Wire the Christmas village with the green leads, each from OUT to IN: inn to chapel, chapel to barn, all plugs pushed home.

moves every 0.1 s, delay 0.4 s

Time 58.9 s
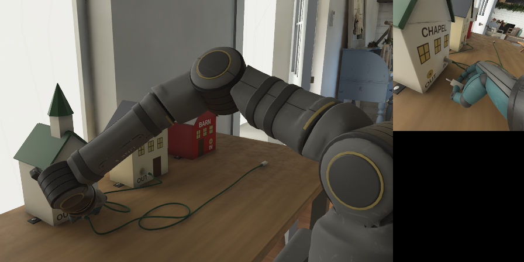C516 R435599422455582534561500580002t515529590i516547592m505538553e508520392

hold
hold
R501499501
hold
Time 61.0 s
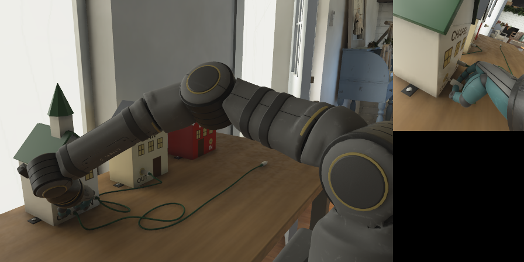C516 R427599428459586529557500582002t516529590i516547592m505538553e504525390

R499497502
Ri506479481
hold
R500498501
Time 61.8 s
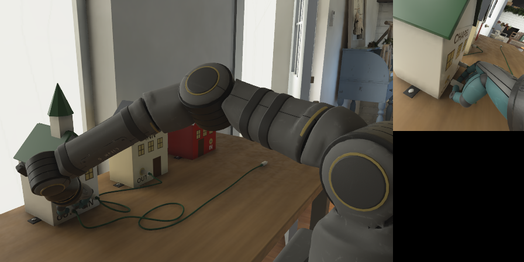C516 R427599428459586529557500582002t515529590i515547592m505538553e504526390

R496498503500504500500
R493498504500506500500
R492499504500508500500
R492499505
R492499504
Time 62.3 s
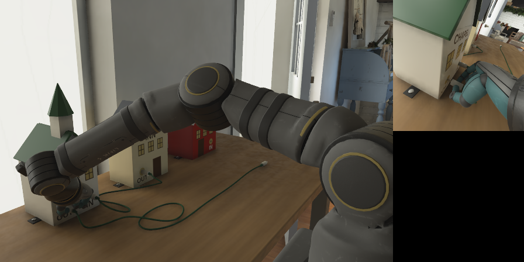C516 R427599428459586529557500582002t515529590i515547592m505538553e504526390

R491498506
R490499506
Rt504522486i505479483
hold
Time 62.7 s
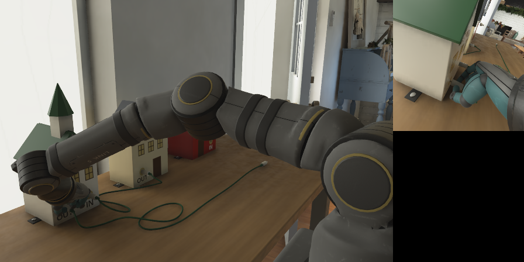C516 R425599429462587532563499578002t514529590i515547592m505538553e501529387

hold
hold
R497499501
R500499500
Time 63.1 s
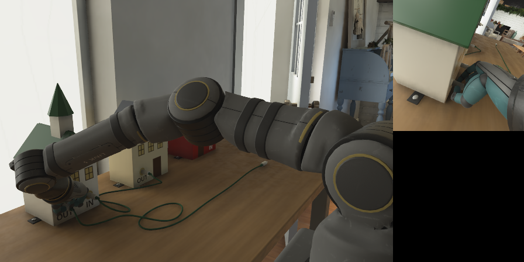C516 R424598430462587532564499577001t512529589i515548592m505538553e499531386

R501499500
R502499500t505517490i504482488
R500499500t501506497i501493497
R499499501t499500500i500501500
R498500502t500499500
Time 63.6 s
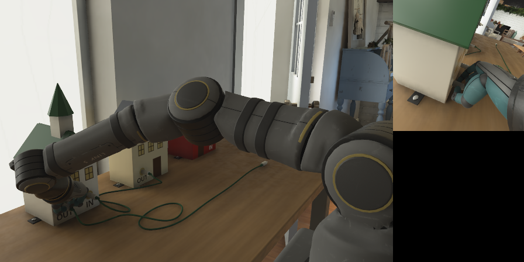C516 R424598430462586532564499577001t512530589i515548592m505538553e499531386

Rt500498500i500501500
Rt500498500i500502500
R500500500t500494500i499506499m500500501
R502498499t502490501i499510499m500499505
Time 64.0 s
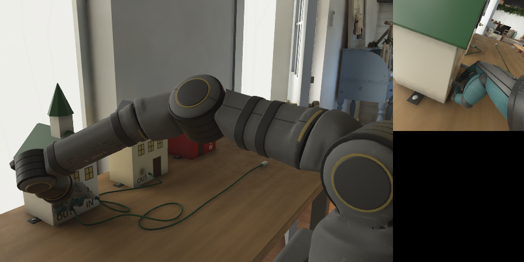C516 R424598430461586532563499577003t511528590i515550592m505538553e500530386

R504496497t502494501i499507500m500500505
R508493495t502498500m500500505
R511491492t501501500m500500505
R517486489t501501500
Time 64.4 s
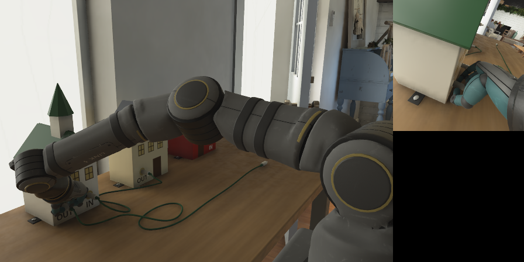C516 R424598430462587532563499577010t511524590i515554592m505538553e499531386

R523481485m500499503
R531475479
R537470475
R538470474
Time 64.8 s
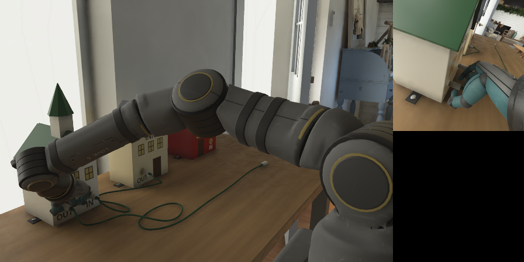C516 R426597429461586532563500577016t513520590i514559592m505537560e501528387

R534473478e526466504
R524481485
hold
hold
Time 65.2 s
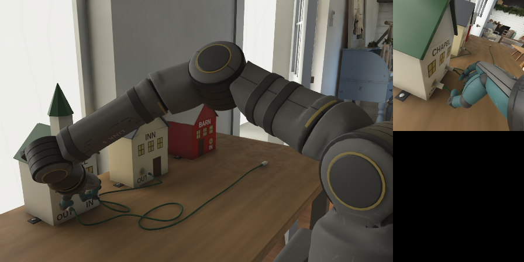C516 R435589422461586532563500577016t514520590i514559592m505536562e507517390

hold
hold
R500500500
hold
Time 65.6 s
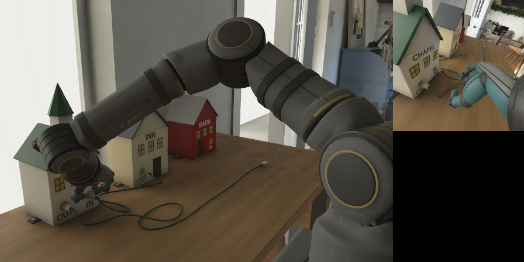C516 R442584418461586532563499577016t514520590i514559592m505536562e514509391

hold
hold
R499500500
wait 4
B500494500
B500484500
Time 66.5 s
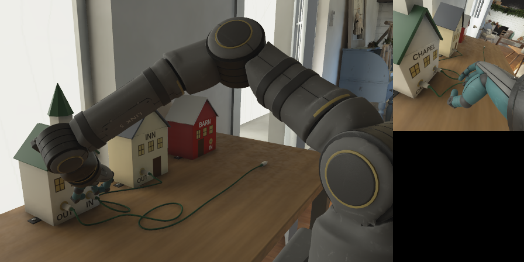C516 R442584417462587532563499577016t514520590i514559592m505536562e514509391

B500471500
B500459501
B500449501
B500441501
B500435501
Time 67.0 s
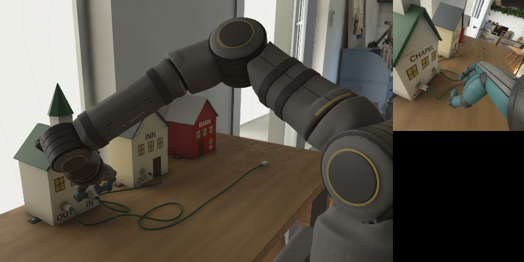C516 R444584420462587532563499577016t514520590i514559592m505536562e515509393

B500431501
B500429501
B500430501
B500432501
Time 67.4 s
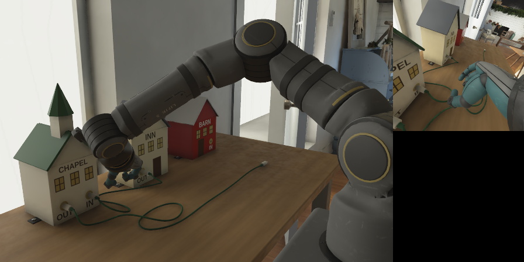C516 R456584437462587532563499577016t514520590i514559592m505536562e526509408

B500437500
B500444500
B500453501
B500463501
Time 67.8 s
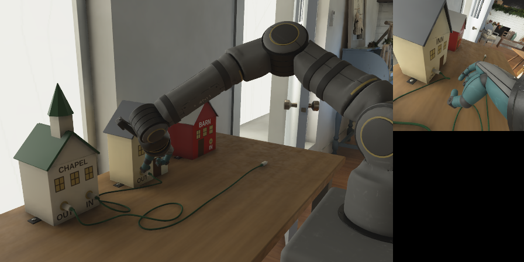C516 R472584460461587532563500578016t514520590i514559592m505536562e542509431

B500474500
B501487500
hold
hold
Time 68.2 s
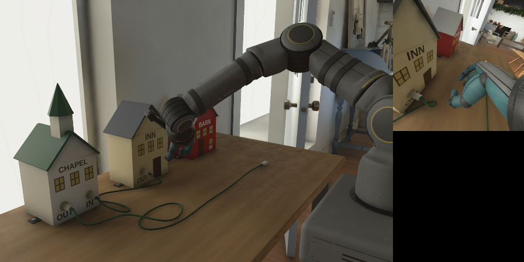C516 R484584478461587532563500578016t514520590i514559592m505536562e555509450

hold
hold
R508500504500504500500
R516500508501509501500
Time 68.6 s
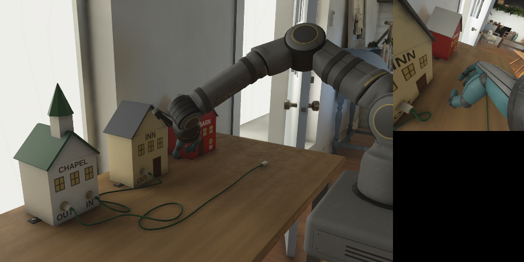C516 R487584482461587532563500578016t514520590i514559592m505536562e559509456

R527500513501516502500
R535499517502521502500
R538500518502524502500
R539500518503525501500
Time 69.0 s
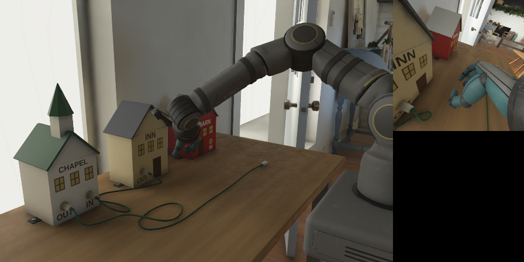C516 R487584482462587532564499577016t514520590i514559592m505536562e559509456

R538501518503526501500
R536501517503526501500
R535501517503526501500
R534502517503526501500
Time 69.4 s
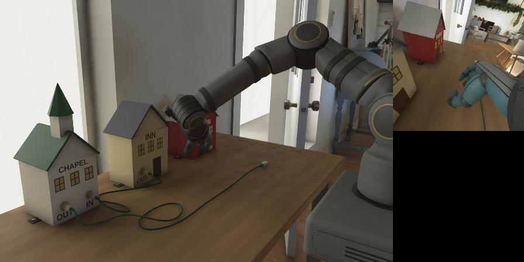C516 R498584487467585541579500562016t514520590i514559592m505536562e561507457

R534503516503526501500
R533505516503526501500e505510509
R533505516503526501500
R533506516503526501500
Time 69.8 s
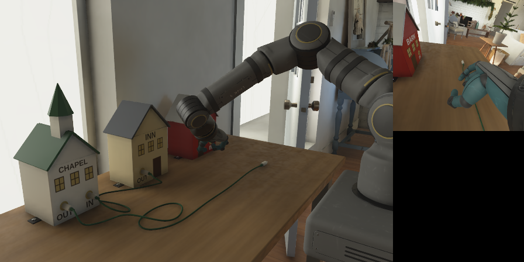C516 R509584492479583552592499538016t514520590i514559592m505536562e563508458

R533507516503526500500
R533508516503526500500
R533509516503526499500
R533510517503527499500
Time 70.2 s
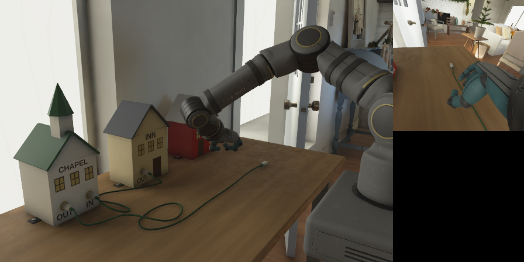C516 R520585497493581558599500512016t514520590i514559592m505536562e564510460

R533511517503526499500
R534513518503526499500
R534516519503526499500e502518509
R533519520503525499500e500520508
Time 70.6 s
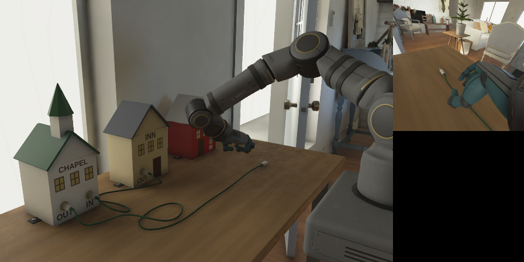C516 R530588502510579560599500484016t514520590i514559592m505536562e566513463

R528520518503522499500e498520506
R521519515502517499500e499520505
R514515511501511499500
R508511507
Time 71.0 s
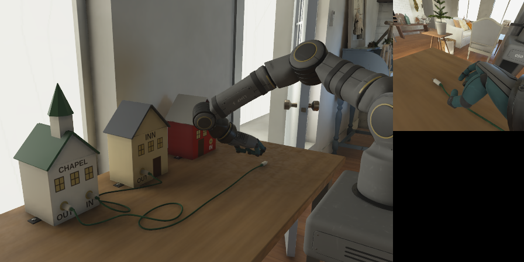C516 R541592508527577557591500457016t514520590i514559592m505536562e567518466

hold
hold
hold
hold
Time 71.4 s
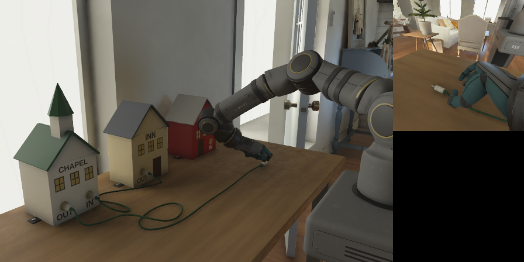C516 R548597512538576553581500442016t514520590i514559592m505536562e567524468

R505504507
R510509514501501500500
R515514520
R515517520501502500500
R513516517
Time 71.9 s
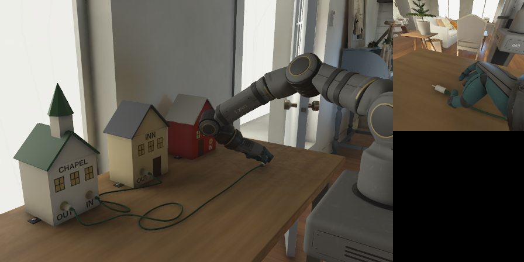C516 R549598513539576553581500441016t514520590i514559592m505536562e566526468

R509514512t500503500i500497500
R506511508t501505500i501495500
R503508505i501495500
Ri501495500
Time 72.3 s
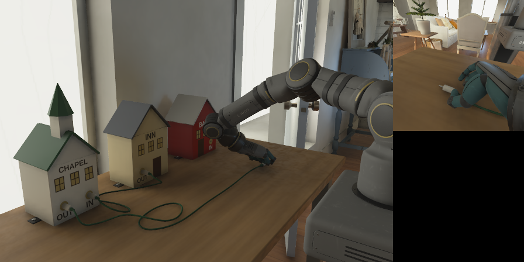C516 R553603518540575553580500440016t514520590i514559592m505536562e567529469

R501502501i500495500
Rt500502500i500495500
Rt499497500i500495500
Ri501494500
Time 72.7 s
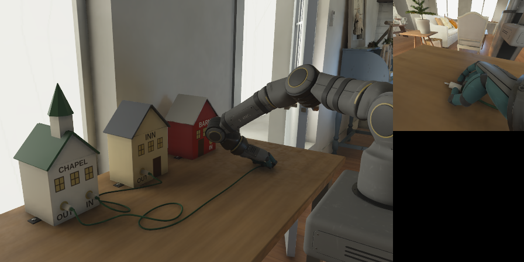C516 R555606521540575553580500439009t515524590i515554592m505536562e567533470

Ri501494500
Rt500499500i500498499
Rt501510496i501492494m500500499
Rt502520491i503485488m500500497
